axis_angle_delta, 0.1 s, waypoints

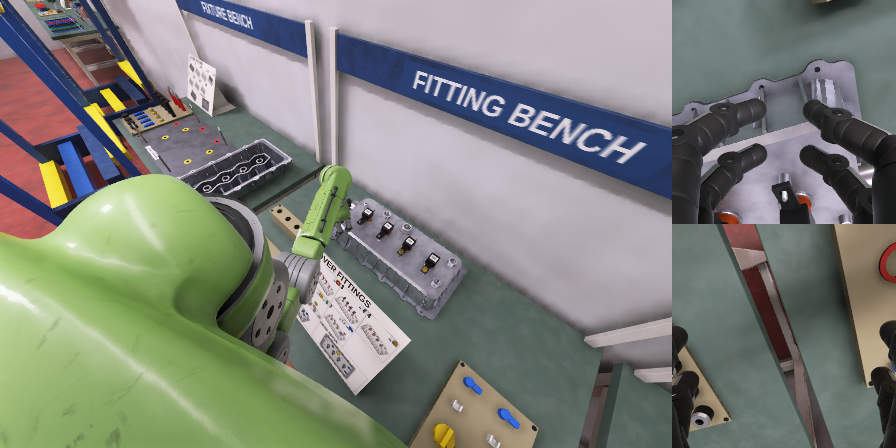R 148 -494 167, 0 0 -100, 42 91 0, 126, tips 18 -74 147, 18 74 147, -18 74 147, -18 -74 147. L 503 348 109, 9 -1 -100, 46 89 3, 24, tips 18 20 147, 18 -20 147, -18 -20 147, -18 20 146. Base. Head 38 53. Camera 91 45 803, 47 37 -80, 61 -79 0

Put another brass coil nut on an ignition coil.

right position: 0.0 0.0 0.0; rotation: -0.99 -0.10 -0.06 0.1; index: 0.0 0.0 0.0; middle: 0.0 0.0 0.0
left position: -4.4 9.0 -1.6; rotation: -0.04 0.07 1.00 25.6; gripper: 2.4; index: 0.0 0.0 0.0; middle: 0.0 0.1 0.0; ring: 0.0 -0.1 0.1
base: 0.0 0.0 0.0
head: -0.1 0.0
